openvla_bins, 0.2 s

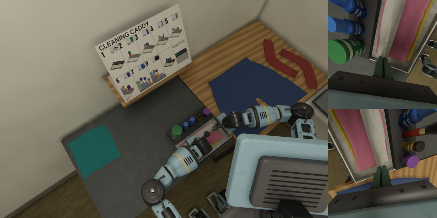R 325 98 1176, -17 19 97, -58 -81 6, 3. L 149 217 1121, -17 20 97, 58 81 -7, 2. Base. Camera 1210, 0 -40 -92

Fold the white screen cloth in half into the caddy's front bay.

132 135 130 136 122 131 13 131 134 131 136 122 131 1 128 128 128
